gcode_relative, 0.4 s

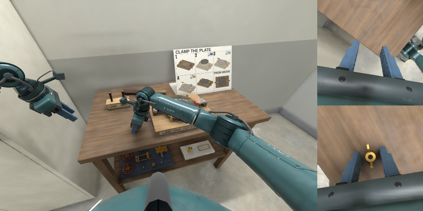R 488 119 15, 2 34 -94, 100 -6 0, 36. L 445 346 147, 22 -26 -94, -77 -64 0, 40. Base. Head 0 41. Camera 113 0 482, 76 0 -66, 0 -100 0

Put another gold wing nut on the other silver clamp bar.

T1 G91 G1 X1.0 Y-0.2 Z1.0 A0.0 B0.0 C0.5 S0.0
